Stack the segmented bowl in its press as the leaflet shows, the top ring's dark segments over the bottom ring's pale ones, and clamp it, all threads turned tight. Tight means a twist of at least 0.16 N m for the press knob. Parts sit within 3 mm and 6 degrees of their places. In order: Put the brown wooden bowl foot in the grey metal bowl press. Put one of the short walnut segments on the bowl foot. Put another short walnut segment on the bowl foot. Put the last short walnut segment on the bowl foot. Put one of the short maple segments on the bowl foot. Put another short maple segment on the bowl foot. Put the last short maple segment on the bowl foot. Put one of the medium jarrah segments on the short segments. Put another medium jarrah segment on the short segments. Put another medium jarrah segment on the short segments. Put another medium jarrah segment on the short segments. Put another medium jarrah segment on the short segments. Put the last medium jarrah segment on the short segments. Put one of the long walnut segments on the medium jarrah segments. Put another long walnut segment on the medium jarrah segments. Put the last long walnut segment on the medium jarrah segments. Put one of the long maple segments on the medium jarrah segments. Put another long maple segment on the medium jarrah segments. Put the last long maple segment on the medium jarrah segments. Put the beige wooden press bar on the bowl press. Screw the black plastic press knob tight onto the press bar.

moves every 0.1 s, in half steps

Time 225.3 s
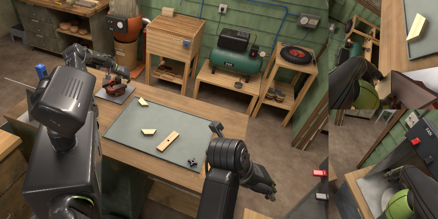C542 R564638329499600500598501519096t515488623i521606624m504606625r487607622l472604602e517625261 L450724559496595531401500486020t514478624i515431625m507455562r490457556l478458551e409635484

Lt500502500
hold
Lt500504500i500495500m500500501
Lt501504500i500494500m500501505r500501502l500501501
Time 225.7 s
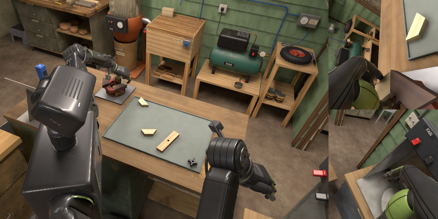C542 R564638330499600500598501519096t515488623i521606624m504606625r487607622l472604602e517625261 L450724559496595530401500486024t514481624i514428625m507455563r490457556l478458551e409636485

Lm500502507r500502506l501502505
Lm500502507r500502504
Lm499500506r500502506l501502504
L499494499m499499504r500501505l500501504
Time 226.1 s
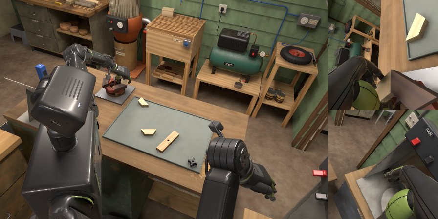C542 R564638329499600500598501519096t515488623i521606624m504606625r487607622l472604602e517625261 L450724559496595531401500486028t514484624i514423625m507457571r490459561l479461556e409635484

L499492499m500499503r500501505l500500504
L497480497r500500502l500500502
L499468496500502500500m500500501r500500501l500500501
L502452493
